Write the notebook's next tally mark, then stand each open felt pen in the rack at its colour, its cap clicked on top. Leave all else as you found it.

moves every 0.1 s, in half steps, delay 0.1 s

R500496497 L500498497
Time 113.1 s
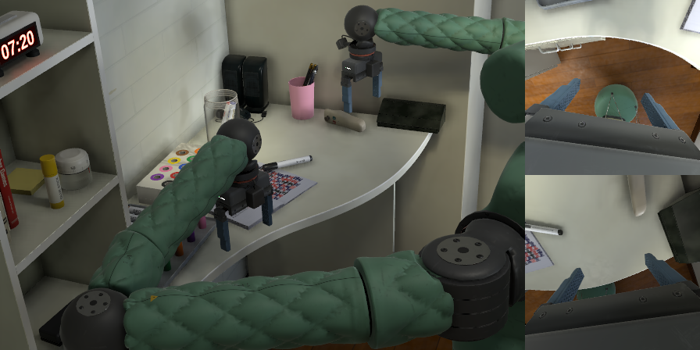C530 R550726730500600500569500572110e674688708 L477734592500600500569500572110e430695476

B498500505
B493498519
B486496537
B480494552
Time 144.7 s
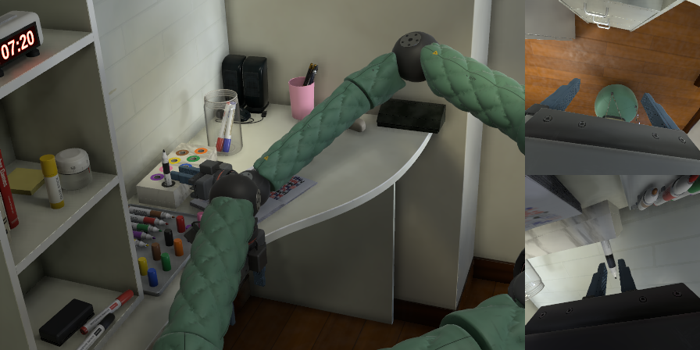C530 R432736669420506559441497420021e578680691 L478734538500600500544500590110e469695413

R485518466466530446500e430480447
R483520466462508444500
R480522465460482448500
R477520465460462455500
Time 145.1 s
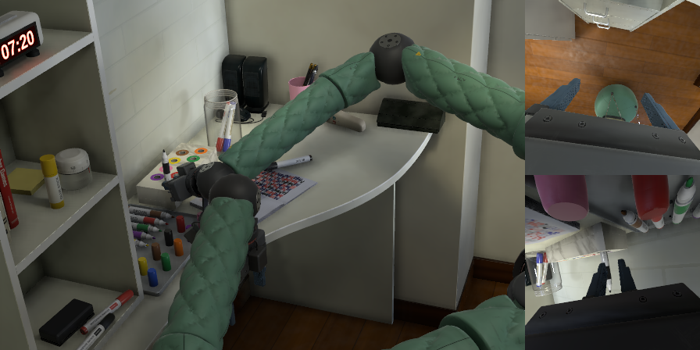C530 R429740663443544570424506435021e566675682 L478734538500600500544500590110e469695414

R479518471463448465500
R480516475468446476500
R487512485477454485500
R491504491485470493500
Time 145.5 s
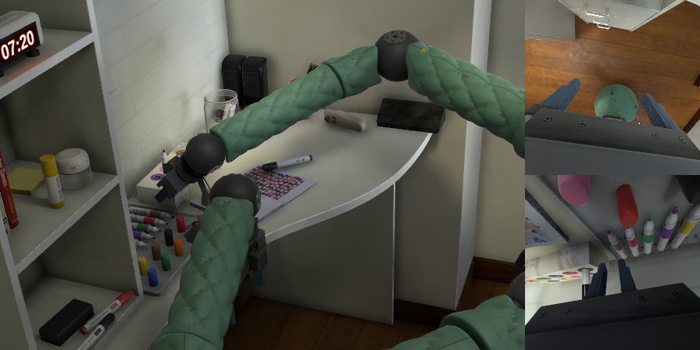C530 R424745656442573537450504414021e569675684 L478734538500600500544500590110e469695413

R499500496493484497500
R502498499
hold
hold
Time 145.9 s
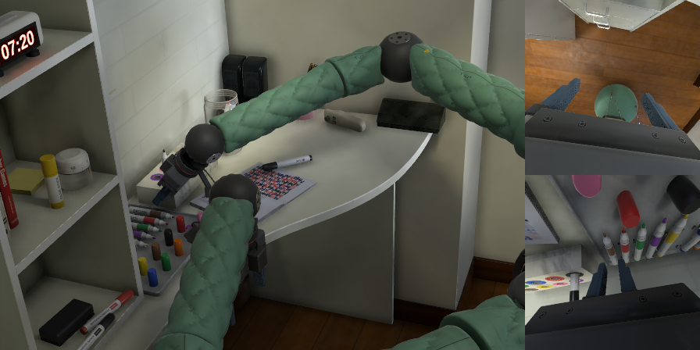C530 R422746655441577524462500407021e571677686 L478734538500600500544500590110e469695413

hold
hold
R504498502
R504500502
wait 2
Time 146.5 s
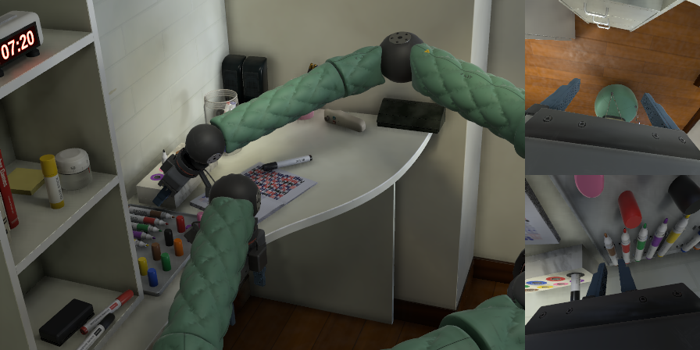C530 R423746655441577524462500407021e572677686 L478734538500600500544500590110e469695413

hold
R497504502
R489512505
R480526510
R474534512e464524477
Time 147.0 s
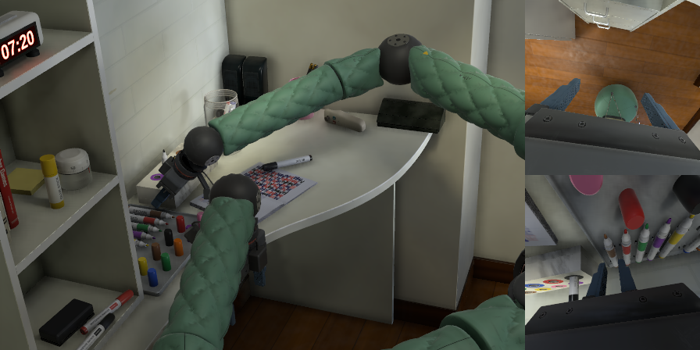C530 R421749656441577524462500407021e571678686 L478734538500600500544500590110e469695413

R474536512e466526477
R477528509
R486520508
R492508506
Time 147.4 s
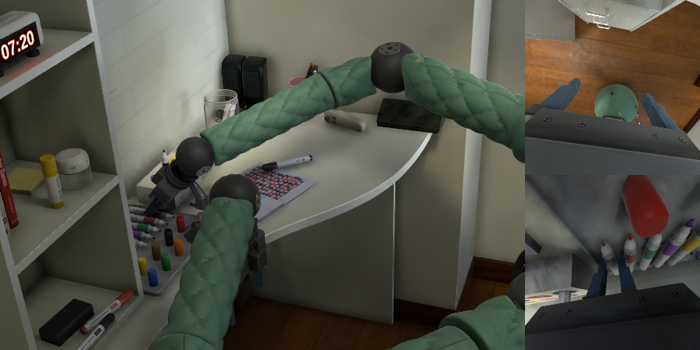C530 R415756658441577524462500407021e566682683 L478734538500600500544500590110e469695413

R498502501
hold
hold
R503496500
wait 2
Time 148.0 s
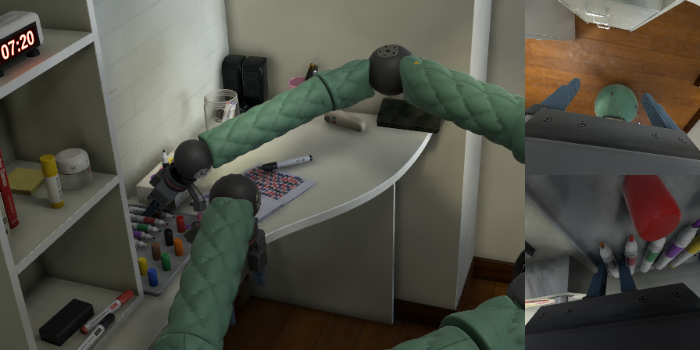C530 R415757658441577524462500407021e565683682 L478734538500600500544500590110e469695413

hold
R503494500
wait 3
R503498500500500500479
hold
